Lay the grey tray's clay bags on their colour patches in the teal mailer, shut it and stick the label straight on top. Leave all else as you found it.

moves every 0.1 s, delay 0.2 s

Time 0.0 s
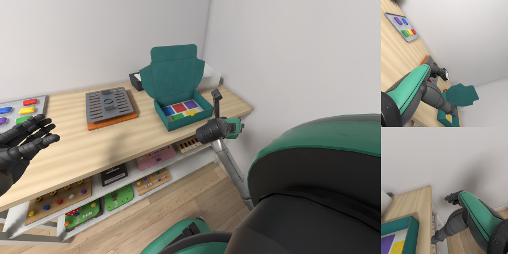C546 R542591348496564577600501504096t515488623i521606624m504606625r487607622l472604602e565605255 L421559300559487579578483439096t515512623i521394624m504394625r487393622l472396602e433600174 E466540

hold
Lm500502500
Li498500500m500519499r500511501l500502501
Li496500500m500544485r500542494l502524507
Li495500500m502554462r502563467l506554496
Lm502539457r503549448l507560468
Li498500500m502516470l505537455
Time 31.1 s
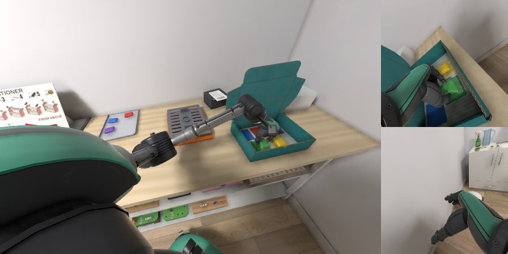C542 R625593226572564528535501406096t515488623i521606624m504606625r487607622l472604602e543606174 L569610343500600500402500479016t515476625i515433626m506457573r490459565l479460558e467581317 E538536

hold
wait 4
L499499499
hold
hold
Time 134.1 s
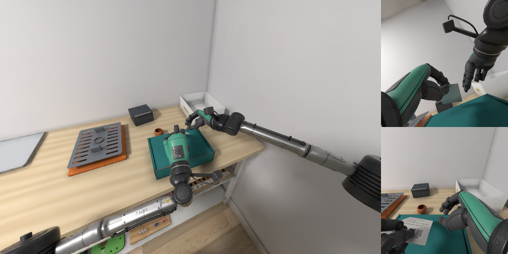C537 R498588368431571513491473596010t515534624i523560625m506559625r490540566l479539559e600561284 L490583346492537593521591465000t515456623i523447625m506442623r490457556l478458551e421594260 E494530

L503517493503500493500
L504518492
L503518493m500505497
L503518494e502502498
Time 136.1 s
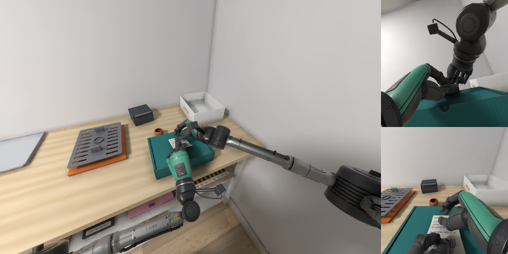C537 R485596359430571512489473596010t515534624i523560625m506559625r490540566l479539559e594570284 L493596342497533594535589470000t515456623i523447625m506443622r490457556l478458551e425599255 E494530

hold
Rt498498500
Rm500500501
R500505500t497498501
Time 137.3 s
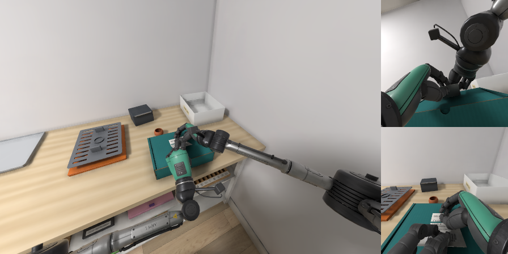C537 R486599359430570513489472596005t515538623i523557624m507559625r490540565l479539558e593572283 L493595342497533594535589470002t514460624i524445625m506441622r490457556l478458551e424598256 E494530

Rt499496501 Lt502519499r500502506l501502505
Lt502514499m501496501
Rt499496502 Lt503508500m501501501
Lm500503501r500500502l500500502
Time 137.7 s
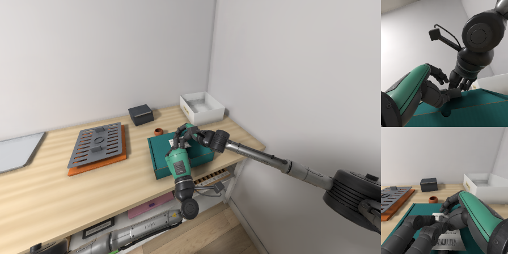C537 R486599359430570513490472596007t515536624i523559625m506559625r490540566l479539559e593572283 L492594343497533594535589470030t513476623i524433625m506429624r490460560l479461555e424598256 E494530

Rt499495501 Lt503501501r500500502
Lt503498501m500501500r500500502l500500502
Rt498494501 Lt503496501r500500502l500500502
Lt502496501
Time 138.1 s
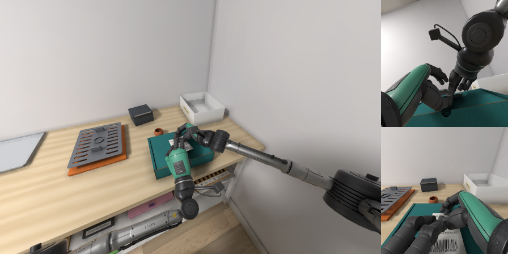C537 R486599359430570512489473596008t516536624i523559625m506559625r490540566l479539560e593572283 L492594343497533594535589470038t514484623i524431625m506431625r490460564l479461558e424598256 E494530

Rt498494501 Lt502496501
Rm500501501 L501500499t501496500
R500505500t497494501 L503499492t501497500
R500504500t497494501 L506498485t500498500
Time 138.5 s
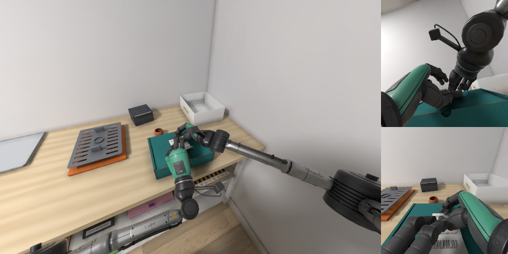C537 R486599359430570512489473596008t516536624i523559625m506559625r490540566l479539560e593572283 L492594343497533594535589470033t516479625i524431625m506431625r490460566l479461560e424598256 E494530

L506495478
R501504499 L499492476t499499500
R502504495t496495501 L484483476
R504504490t495496501 L470476479t499500500e467491490
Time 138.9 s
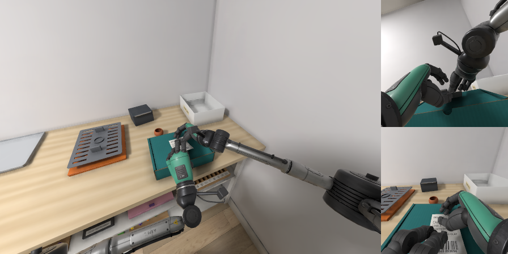C537 R486599359430570512489473596010t517534624i523559625m506559625r490540566l479539560e593572283 L494593335497533594535589470030t516476625i524431625m506431625r490460566l479461560e423600253 E494530

R505505487 L459474488e460485491
R505505486 L453476499e458480490
R506505487m500498499 L451480508e458477489
R506505487 L451482513e460473490
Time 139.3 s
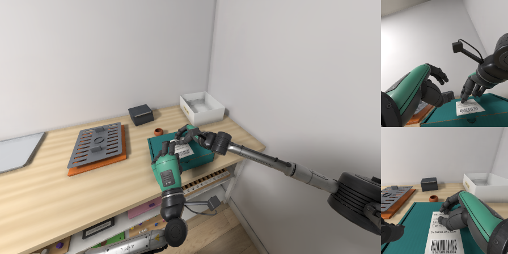C537 R487599356430570512490473596010t516535624i523559625m506561626r490540566l479539560e596573281 L483584328497533594535589470030t515475625i524431625m506431625r490460566l479461560e412596249 E494530

R505505487t495493501m500497499 L451484515e462471489
R505504487m500497499 L453484514e467470488
R506504487t495492501 L463487511e475475489
R506504487 L475491507e484483492
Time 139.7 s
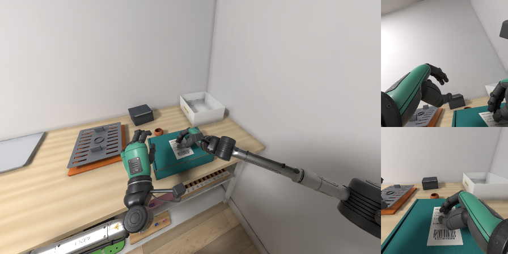C537 R489599350430570513490473596009t516536624i523559625m507561626r490540566l479539560e599573277 L462576333497533595535589470030t515475625i524431625m506431625r490460566l479461560e394585244 E494530

R506504487t495492501m500499499 L487496503500499500500e493492496
R506504487t495491501
R505504487
R505504488m500501501
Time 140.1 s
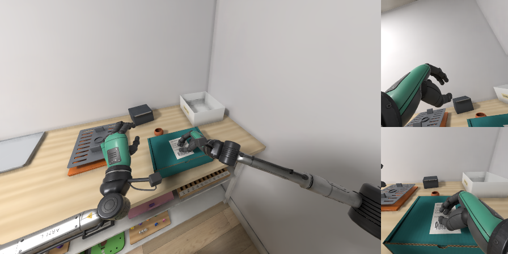C537 R492599345430570512490473596008t516536624i523559625m507558625r490540566l479539560e603573273 L450572336497532595535589471030t515475625i524431625m506431625r490460566l479461560e386577241 E494530

R503504492t494491502
hold
hold
Rt494490502 L500500501
